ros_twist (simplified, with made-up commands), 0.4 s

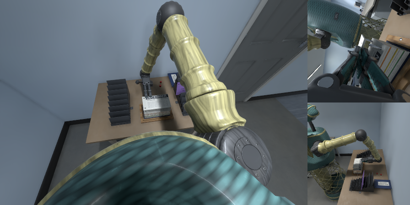R 562 -251 880, -93 36 -6, 6 -2 -100, 4. Base. Head -30 54. Camera 114 -38 1476, 51 -29 -81, -50 -87 0

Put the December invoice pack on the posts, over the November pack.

twist: {linear: {x: -0.001, y: 0.000, z: -0.004}, angular: {x: 0.00, y: 0.02, z: -0.01}}
gripper: {position: 0.000}
cmd_vel: {linear: {x: 0.000, y: 0.000}, angular: {z: 0.000}}
head: {pan: 0.00, tilt: 0.00}
